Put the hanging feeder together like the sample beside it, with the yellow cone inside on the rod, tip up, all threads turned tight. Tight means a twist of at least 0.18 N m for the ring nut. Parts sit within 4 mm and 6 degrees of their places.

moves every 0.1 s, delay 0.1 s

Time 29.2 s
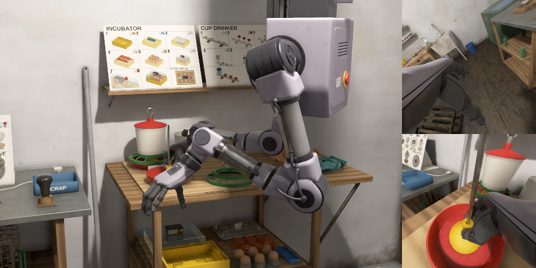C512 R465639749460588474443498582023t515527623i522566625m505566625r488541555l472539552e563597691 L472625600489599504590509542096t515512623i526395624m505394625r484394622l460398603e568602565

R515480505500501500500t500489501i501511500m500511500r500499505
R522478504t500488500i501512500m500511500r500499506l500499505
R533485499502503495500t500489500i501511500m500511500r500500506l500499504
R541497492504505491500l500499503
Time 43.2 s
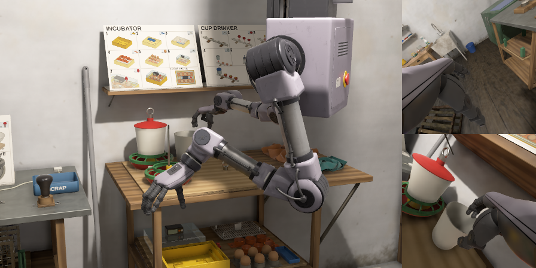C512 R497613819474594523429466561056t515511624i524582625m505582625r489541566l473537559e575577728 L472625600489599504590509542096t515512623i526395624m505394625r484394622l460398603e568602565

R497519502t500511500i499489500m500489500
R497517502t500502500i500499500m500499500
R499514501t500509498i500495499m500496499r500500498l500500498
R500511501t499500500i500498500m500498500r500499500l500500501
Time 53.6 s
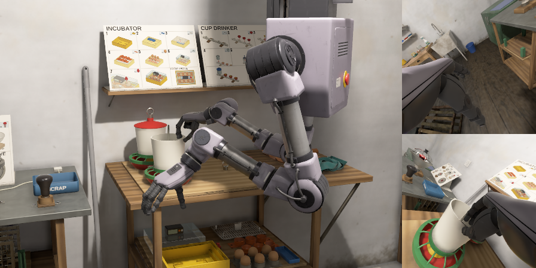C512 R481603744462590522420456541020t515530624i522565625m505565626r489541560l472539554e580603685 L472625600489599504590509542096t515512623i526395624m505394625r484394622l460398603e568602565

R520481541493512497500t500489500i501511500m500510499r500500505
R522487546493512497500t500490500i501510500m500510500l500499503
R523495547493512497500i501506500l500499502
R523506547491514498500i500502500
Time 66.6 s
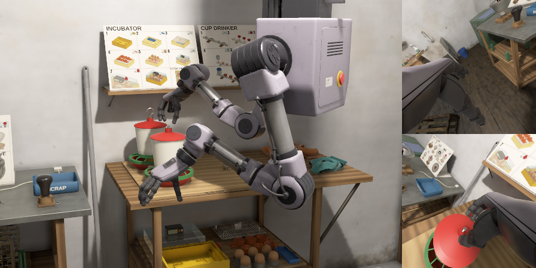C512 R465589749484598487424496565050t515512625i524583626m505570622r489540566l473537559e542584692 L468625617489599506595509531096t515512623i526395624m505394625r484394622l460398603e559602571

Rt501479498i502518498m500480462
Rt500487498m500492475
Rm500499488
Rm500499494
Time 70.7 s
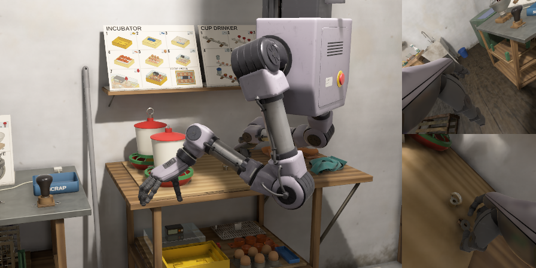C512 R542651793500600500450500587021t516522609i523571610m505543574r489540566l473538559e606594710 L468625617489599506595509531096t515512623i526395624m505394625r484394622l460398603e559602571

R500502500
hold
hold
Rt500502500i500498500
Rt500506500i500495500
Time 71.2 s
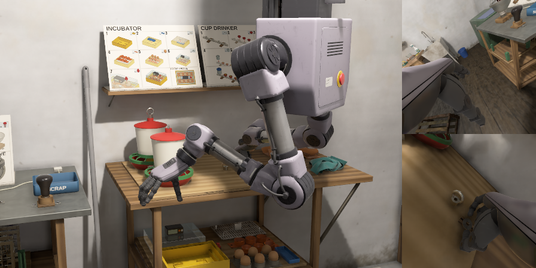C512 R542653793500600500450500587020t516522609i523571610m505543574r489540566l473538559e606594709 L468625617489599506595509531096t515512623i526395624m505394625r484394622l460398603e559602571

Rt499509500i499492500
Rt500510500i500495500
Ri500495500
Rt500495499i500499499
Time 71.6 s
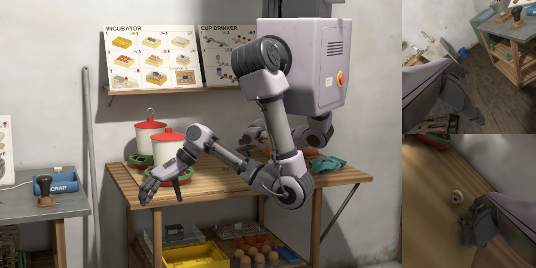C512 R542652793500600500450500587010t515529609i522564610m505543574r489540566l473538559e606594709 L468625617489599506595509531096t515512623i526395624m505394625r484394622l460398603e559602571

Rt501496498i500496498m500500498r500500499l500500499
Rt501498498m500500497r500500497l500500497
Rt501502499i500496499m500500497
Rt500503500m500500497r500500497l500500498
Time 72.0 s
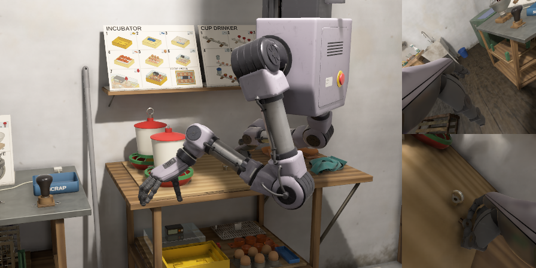C512 R542653793500600500450500587011t516526608i522561608m505544571r489540563l473538557e606594709 L468625617489599506595509531096t515512623i526395624m505394625r484394622l460398603e559602571

Ri500496500m500500497r500500497l500500498
Rt500504499m500500497l500500498
Ri499495499m500500497r500500497l500500498
Rm500500497r500501498l500501498
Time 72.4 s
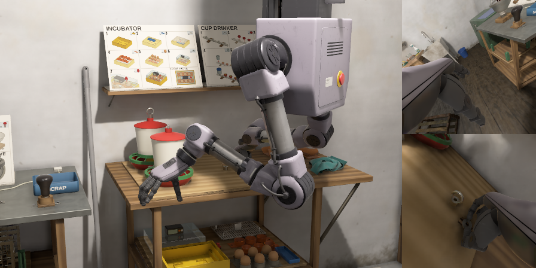C512 R541652793500600500450500587011t516527608i522561609m505544568r489540560l473538555e606594709 L468625617489599506595509531096t515512623i526395624m505394625r484394622l460398603e559602571

Rm500500497r500501498
hold
Rm500501499r500501499l500501499
R500500499
R500494499
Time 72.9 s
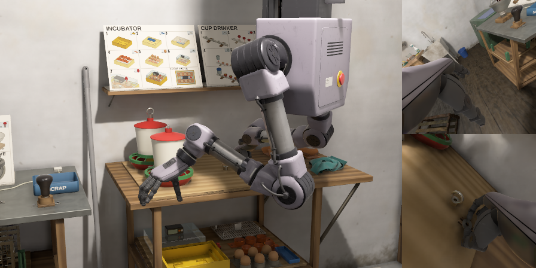C512 R541652793500600500450500587011t516527609i522561610m505544565r488541558l473539553e606594709 L468625617489599506595509531096t515512623i526395624m505394625r484394622l460398603e559602571

R500487500
R500479501
R499473500500499500500
R495467497500498500500
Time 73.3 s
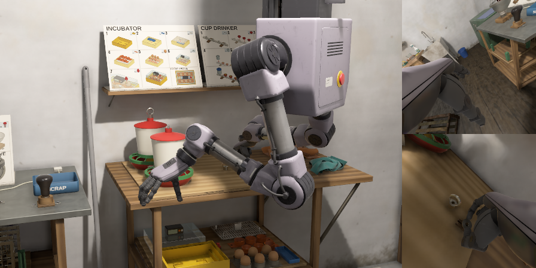C512 R541647793499600500451500587011t515527608i522561610m505545565r488542558l472539552e608593710 L468625617489599506595509531096t515512623i526395624m505394625r484394622l460398603e559602571

R488462493500497500500
R476465487500496500500
R464469481499495500500
R459472478499495500500
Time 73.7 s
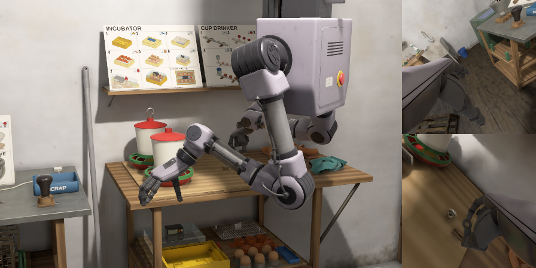C512 R536632790499600501447499585011t515527608i522561610m505545565r488542558l472539552e609592712 L468625617489599506595509531096t515512623i526395624m505394625r484394622l460398603e559602571

R458472478500495500500
R460472479500495499500
R459472478500495500500
R459472478499495500500
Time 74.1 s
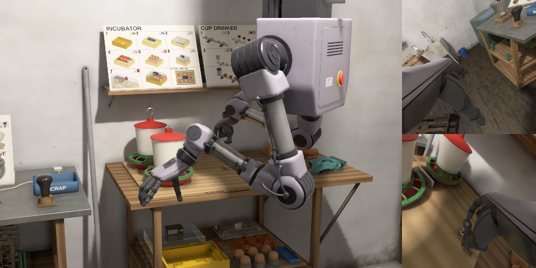C512 R519620780500600500441500581011t515527608i522561610m505545565r488542558l472539552e592596708 L468625617489599506595509531096t515512623i526395624m505394625r484394622l460398603e559602571

R459472478499495500500
R460472479500496500500
R459472478500496500500
R459472477500495500500i500495497
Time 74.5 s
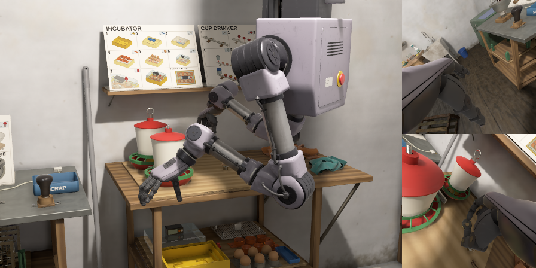C512 R502608771499600500435500576011t515527608i522561610m505545565r488542558l472539552e571595702 L468625617489599506595509531096t515512623i526395624m505394625r484394622l460398603e559602571

R459472478500495500500
R460472479500495500500
R460473479500496500500
R461473478499496500500
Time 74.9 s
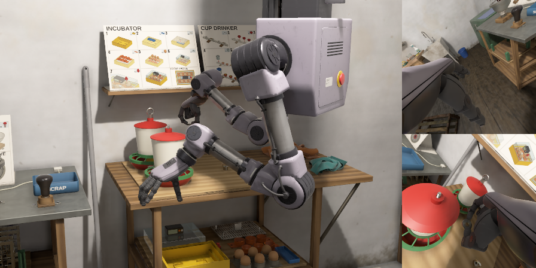C512 R484596761499600500430499572011t515527609i522561610m505545565r488542558l472539552e551589696 L468625617489599506595509531096t515512623i526395624m505394625r484394622l460398603e559602571

R462475479500495500500
R469486484500496500500
R477497487500496500500
R488506493
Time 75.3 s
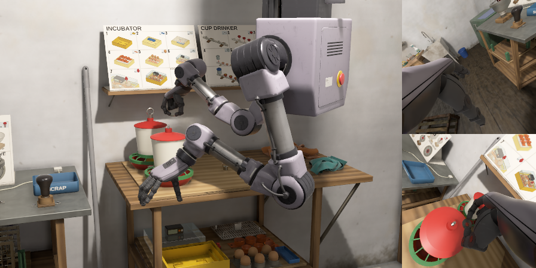C512 R468586752500600500426500567011t515527609i522561610m505545565r488542558l472539552e537580690 L468625617489599506595509531096t515512623i526395624m505394625r484394622l460398603e559602571

R496509498
R500507500500499500500
R500503500
R500501500500500501500
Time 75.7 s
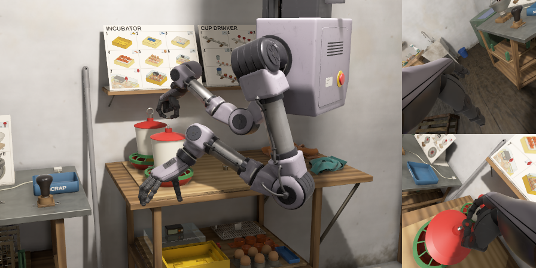C512 R465589750500600500424500565011t515527609i522561610m505545565r488542558l472539552e536580688 L468625617489599506595509531096t515512623i526395624m505394625r484394622l460398603e559602571

hold
hold
R500504500
R500509500
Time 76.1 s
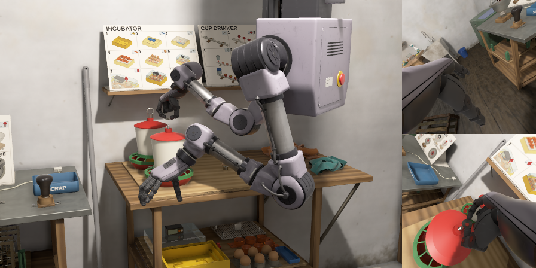C512 R465589750499600500424499565011t515527609i522561610m505545565r488542558l472539552e537580688 L468625617489599506595509531096t515512623i526395624m505394625r484394622l460398603e559602571

R500511499500500499500
R500510499
R499507500
R500506500
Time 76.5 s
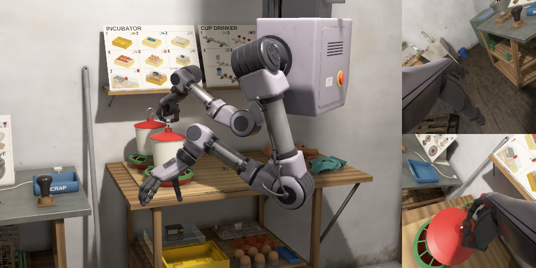C512 R465593750500600500424500565011t515527609i522561610m505545565r488542558l472539552e537581687 L468625617489599506595509531096t515512623i526395624m505394625r484394622l460398603e559602571

R500505500
R500505500
R500506500
R500506500
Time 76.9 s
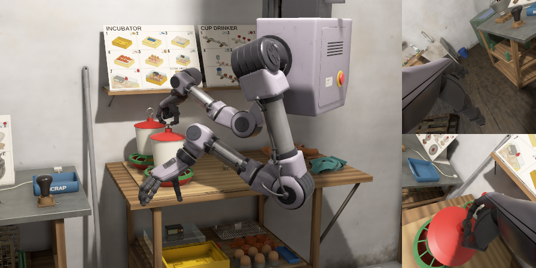C512 R465596750500600500424500565011t515527609i522561610m505545565r488542558l472539552e538582687 L468625617489599506595509531096t515512623i526395624m505394625r484394622l460398603e559602571

R500506500
R500506500
hold
Rt502504499
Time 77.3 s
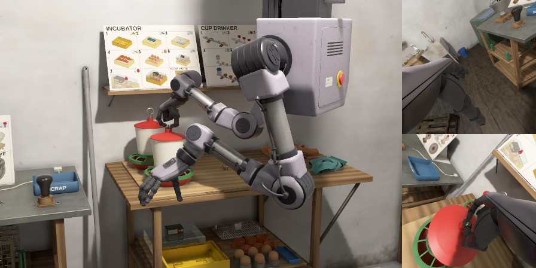C512 R465598750500600500424500565011t515527609i522561610m505545565r488542558l472539552e539583687 L468625617489599506595509531096t515512623i526395624m505394625r484394622l460398603e559602571

hold
hold
R500500500500499500500t500502499i500497498
Rt499500500i500500501
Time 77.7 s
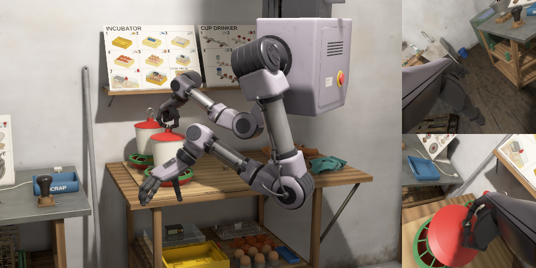C512 R465598750500600500424500565011t516527609i522561610m505545565r488542558l472539552e539583687 L468625617489599506595509531096t515512623i526395624m505394625r484394622l460398603e559602571

Ri500501500
Rt500499500
Rt500498500i500502500
R500499500t500496500i501507500m500499504r500499504l500499503
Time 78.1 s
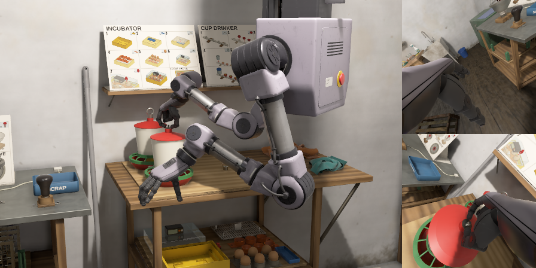C512 R465598750500600500423500564012t515526609i522561610m505545565r488542558l472539552e539583687 L468625617489599506595509531096t515512623i526395624m505394625r484394622l460398603e559602571

R500495500t500493500i501510500m500499507r500499505l500499504
R500490500i501509500m500499507r500499506l500499505
R500485500t500498500m500500505r500499504l500499504
R500483500r500500503
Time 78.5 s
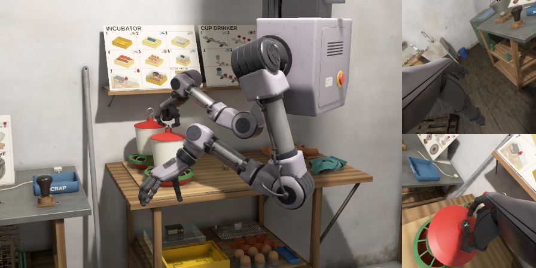C512 R465596750500600500423500564022t515520609i523571610m505543571r489541563l473538556e539582687 L468625617489599506595509531096t515512623i526395624m505394625r484394622l460398603e559602571

R500485500r500500502
R500490500m500500501l500500501
hold
hold
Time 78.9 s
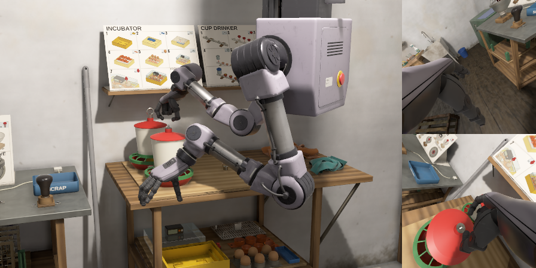C512 R465590750500600500423500564023t515520609i523573610m505543574r489540566l473538559e537580688 L468625617489599506595509531096t515512623i526395624m505394625r484394622l460398603e559602571

R500500500
hold
hold
R500500500500501500500t500498503i500503505m500500504
Rt500490511i501514513m500505522
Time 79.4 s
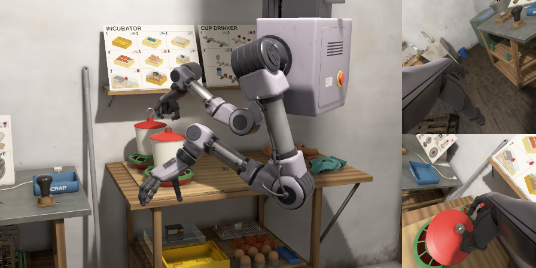C512 R465590750500600500424500564023t515520609i523573610m505543574r489540566l473538559e537580688 L468625617489599506595509531096t515512623i526395624m505394625r484394622l460398603e559602571

Rt499478515i502525515m500528544
Rt500474510i502524508m500552543
Rt500479503i502517501m500555526
Rm500534506
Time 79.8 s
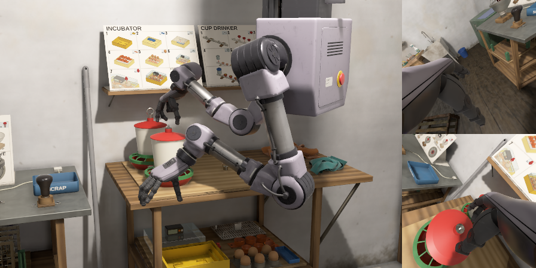C512 R465590750500600500424500565089t515493624i526603625m505591625r489540566l473538559e536580688 L468625617489599506595509531096t515512623i526395624m505394625r484394622l460398603e559602571

Rt500495499m500516500
hold
hold
hold
Lt514491502i501494498m500497500
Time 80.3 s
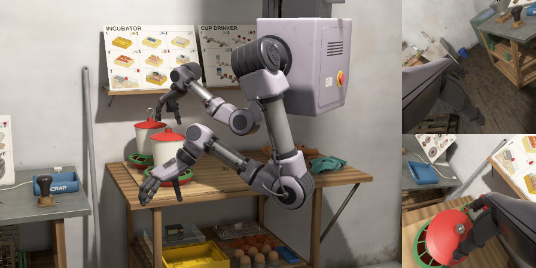C512 R465590750500600500424500565096t515488623i526604625m505606625r489540566l473538559e536580688 L468625617489599506595509531096t515512623i526395624m505394625r484394622l460398603e559602571

Lt545465498i502482491m500486497r499494498l500499499
Lt559435481i503473484m500477494r498484493l499496497
Lt540415461i503470477m500466485r497469483l497488491
Lt500419454i502481484m500472484r497476485l496481484
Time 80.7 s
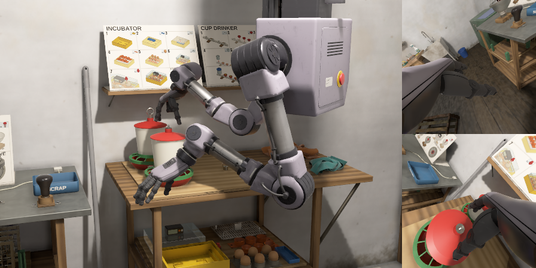C512 R465590750500600500424500565096t515488623i526604625m505606625r489540566l473538559e536580688 L468625617489599506595509531077t572465614i528373613m505374621r483382617l460398603e559602571

Lt479447469i501490490m500479484r498481484l496483484
Lm500489490r499491492
Lt490493497i500497496m500495495r499494494
Lt495497499l499496495
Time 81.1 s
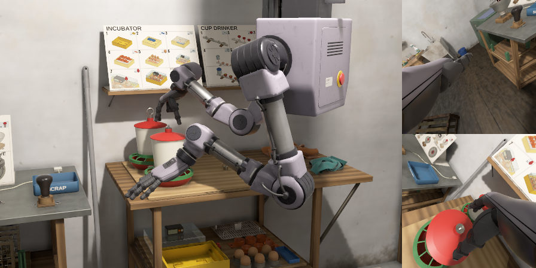C512 R465590750500600500424500565096t515488623i526604625m505606625r489540566l473538559e536580688 L468625617489599506595509531030t559398575i530360601m505347603r480356599l456381589e559602571

L498500500500500501500r500498497l499497497
L494499501500500503500t498499500r500497497
L488497503500500505500l500498497
L481494506501499508500l500498497
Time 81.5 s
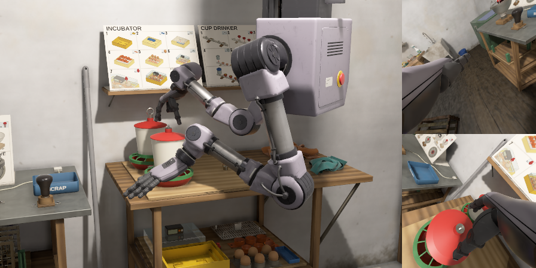C512 R465590750500600500424500565096t515488623i526604625m505606625r489540566l473538559e536580688 L466625617486599506594511531028t556396574i530360601m505347602r480356598l456378586e559602571

R500500500 L474491507501499512500r500499498l500500499
L468488509501500515500
L464485512502500518500t501500500r500501500
L460480515502501521500r500501501
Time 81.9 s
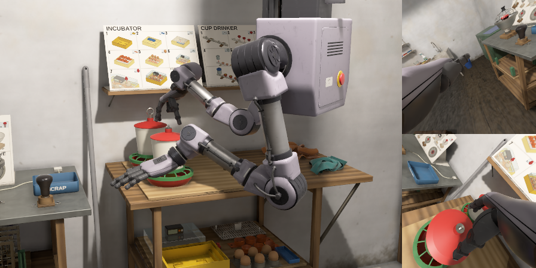C512 R465590750500600500424500565096t515488623i526604625m505606625r489540566l473538559e536580688 L454620621469595507591528532028t556396574i530360601m505347602r480355596l456378585e555603573

L458475518502503523500t501500500
L457471521502505525500
L457467526502506526500t499500500
L460462532502509528500t497499500
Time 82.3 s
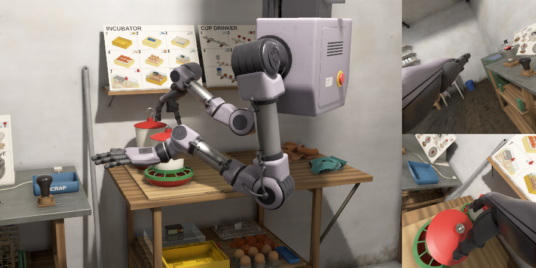C512 R465590750500600500424500565096t515488623i526604625m505606625r489540566l473538559e536580688 L434609629439578512578556528028t557397574i530360601m505347602r480356598l456378585e547605578

L465459537501512529500t496499500
L469457543500515529500t499499500
L476458548499517528500
L482458555498521527500
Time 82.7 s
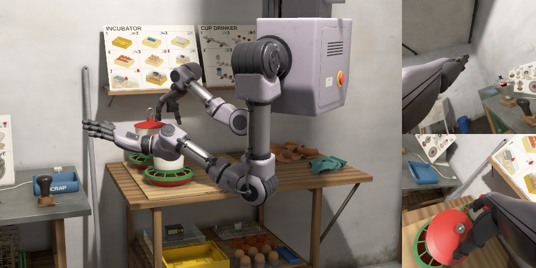C512 R465590750500600500424500565096t515488623i526604625m505606625r489540566l473538559e536580688 L419590646416548525553583516027t555396574i530360601m505347602r480356598l456378585e537605586

L491463558496524525500
L498469560494527523500
L505477562492529521500e471492520
L511485561490530517500e472491521
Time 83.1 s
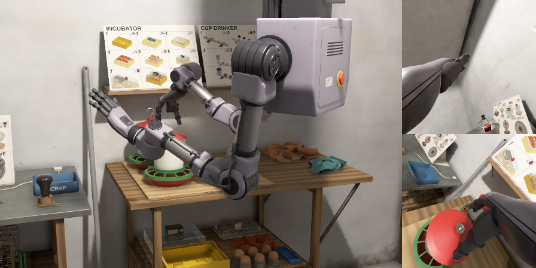C512 R465590750500600500424500565096t515488623i526604625m505606625r489540566l473538559e536580688 L415574672418521553522597495028t555396574i530360601m505347602r480356598l456378585e525603594

L516495559487532514500
L519503554484532511500
L521512547481531508500
L522518539479530505500
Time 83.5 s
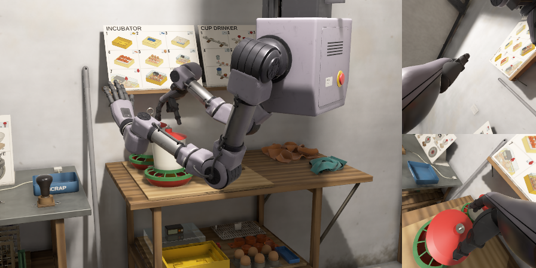C512 R465590750500600500424500565096t515488623i526604625m505606625r489540566l473538559e536580688 L423573697444521580495596471028t555396574i530360601m505347602r480356598l456378585e513599603

L521523530478528503500
L519526520477526501500
L517528512475523499500
L515527505475520497500
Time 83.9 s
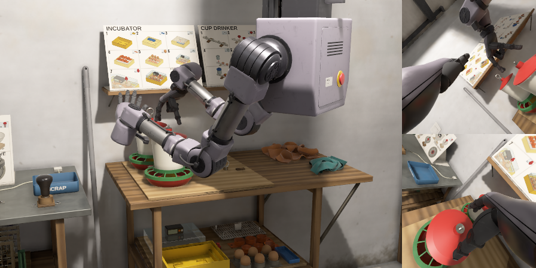C512 R465590750500600500424500565096t515488623i526604625m505606625r489540566l473538559e536580688 L433584709476548585475581447028t555396574i530360601m505347602r480356598l456378585e503592610

L512524498476518496500
L510522492477516496500
L507519489478513497500
L505515487480510497500
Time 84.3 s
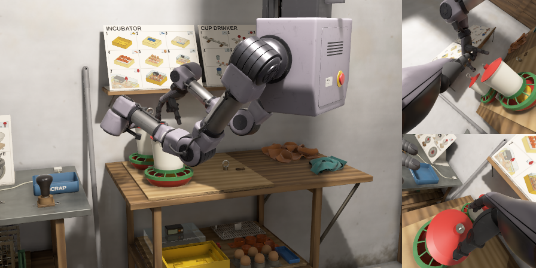C512 R465590750500600500424500565096t515488623i526604625m505606625r489540566l473538559e536580688 L439597707499577564462559429028t555396574i530360601m505347602r480356598l456378585e494584616

L505512487482508496500
L503509487484507497500
L502505489488505498500
L501503491491503498500
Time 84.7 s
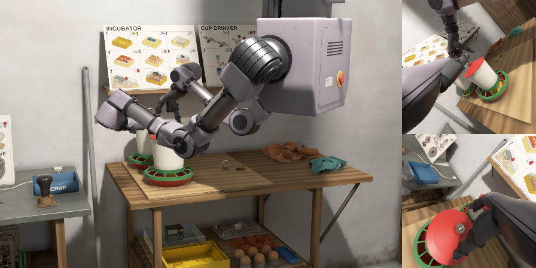C512 R465590750500600500424500565096t515488623i526604625m505606625r489540566l473538559e536580688 L441601701508589545456544422028t555396574i530360601m505347602r480356598l456378585e491581618

L501502495494502498500
L501502498
hold
L500500500
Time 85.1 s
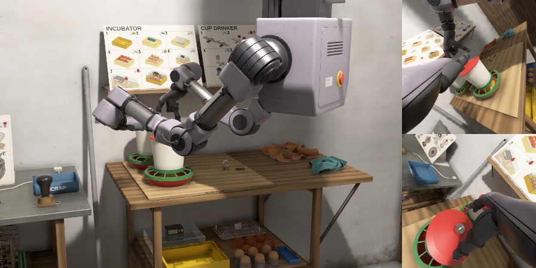C512 R465590750500600500424500565096t515488623i526604625m505606625r489540566l473538559e536580688 L441602699511591539455539420028t555396574i530360601m505347602r480356598l456378585e489579619

hold
hold
R506497504500501500500t500503501i500496501m500497500
R513493509500502500500t500506502i499493501m500493500
R522490517500504500500t500509501i499491500m500490500
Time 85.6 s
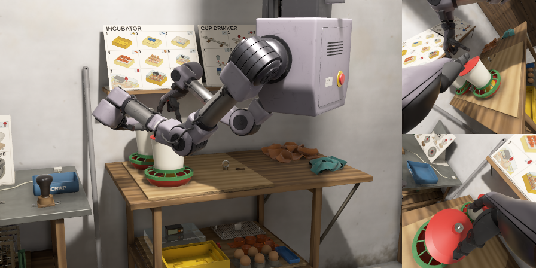C512 R467589751500600500425500566096t515489623i525600626m505605625r489540566l473538559e537580688 L441602699511591539455540420028t555396574i530360601m505347602r480356598l456378585e489579619

R530489522500506500500t500511501i500494499m500489500
R537494527500507500500t500511500m500489500 L500500500
R541502530500508500500t500510500i500496499m500489500
R539515528499510500500t500509499i499493499m500490500
